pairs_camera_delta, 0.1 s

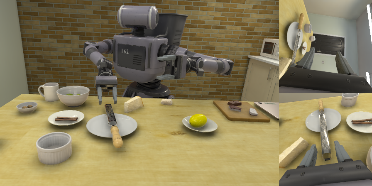R -137 32 884, 16 81 -57, -97 2 -25, 54. L 85 -95 786, -78 17 -61, 2 -96 -28, 64. Camera 362, 5 -95 -32

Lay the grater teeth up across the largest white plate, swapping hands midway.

R: position x=-1 y=-30 z=+2 rotation rx=+0.0 ry=+0.0 rz=+0.0 | L: position x=+0 y=+0 z=+0 rotation rx=-0.1 ry=+0.0 rz=+0.0
